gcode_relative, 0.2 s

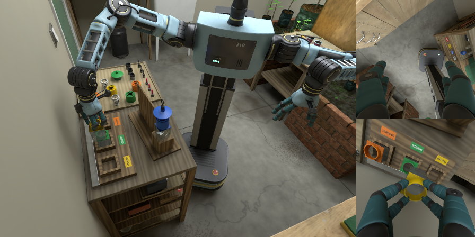R 480 -492 1042, 3 -3 -100, 54 84 -1, 25, tips 20 -20 129, 19 21 130, -19 20 130, -19 -20 130. L 341 277 1124, 0 0 -100, 0 -100 0, 112, tips 19 66 131, 19 -66 131, -19 -66 131, -19 66 131. Base. Camera 984 -88 1708, -67 -9 -74, -19 98 5

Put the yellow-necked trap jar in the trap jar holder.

T1 G91 G1 X31.0 Y23.9 Z-16.4 A0.1 B-0.1 C0.8 S10.0
T2 G91 G1 X0.0 Y0.4 Z-0.1
